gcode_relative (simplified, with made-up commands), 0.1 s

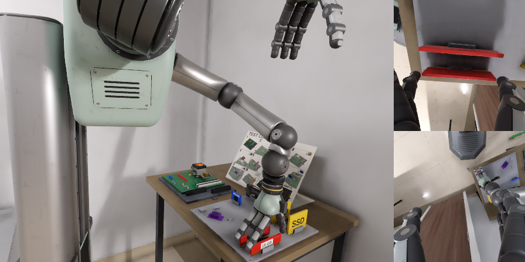R 385 -145 573, 0 0 -100, 0 100 0, 126, tips 0 -75 145, 23 74 147, 0 74 147, -23 74 147. L 455 30 49, 0 0 -100, 94 35 0, 126, tips 0 75 145, 23 -102 129, 0 -74 146, -23 -101 131. Base. Camera 91 -561 482, 21 96 -18, 98 -20 5

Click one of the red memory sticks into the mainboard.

T2 G91 G1 X0.2 Y-0.2 Z-2.7
T2 M100 (thumb) 0.0 -2.1 0.1
T2 M100 (middle) 0.0 2.0 -0.3
